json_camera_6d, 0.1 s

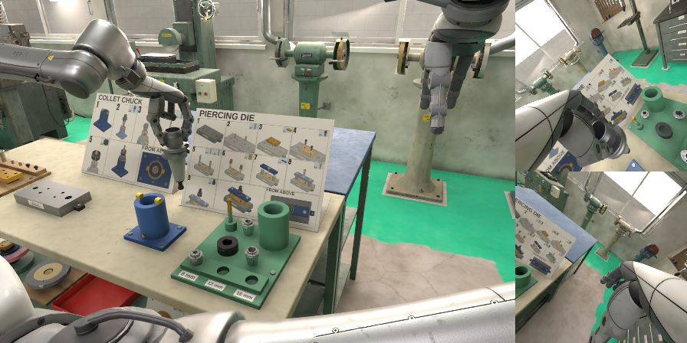R 253 -87 501, 2 90 44, 41 -41 82, 104, tips 9 -10 133, 25 112 135, 7 113 135, -11 113 131. L -190 -79 781, 3 89 45, -72 33 -61, 30, tips 14 -26 134, 26 -72 136, 6 -72 135, -12 -47 60. Base. Camera 1400, -3 -90 -44
{"right": {"position": [0.253, -0.087, 0.501], "rotation": [-0.912, -0.160, 0.377, 0.409, -0.410, 0.815], "gripper": 0.104, "thumb": [0.009, -0.010, 0.133], "index": [0.025, 0.112, 0.135], "middle": [0.007, 0.113, 0.135], "ring": [-0.011, 0.113, 0.131]}, "left": {"position": [-0.190, -0.079, 0.781], "rotation": [0.695, 0.305, -0.651, -0.718, 0.335, -0.610], "gripper": 0.030, "thumb": [0.014, -0.026, 0.134], "index": [0.026, -0.072, 0.136], "middle": [0.006, -0.072, 0.135], "ring": [-0.012, -0.047, 0.060]}, "base": [0.000, 0.000, 0.000]}

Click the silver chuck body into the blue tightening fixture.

{"right": {"position": [0.253, -0.088, 0.501], "rotation": [-0.912, -0.159, 0.378, 0.409, -0.411, 0.815], "gripper": 0.104, "thumb": [0.009, -0.010, 0.133], "index": [0.025, 0.112, 0.135], "middle": [0.007, 0.113, 0.135], "ring": [-0.011, 0.113, 0.131]}, "left": {"position": [-0.231, -0.081, 0.787], "rotation": [0.564, 0.353, -0.746, -0.825, 0.274, -0.494], "gripper": 0.016, "thumb": [0.018, -0.062, 0.121], "index": [0.023, -0.052, 0.129], "middle": [0.006, -0.056, 0.128], "ring": [-0.012, -0.046, 0.060]}, "base": [0.000, 0.000, 0.000]}
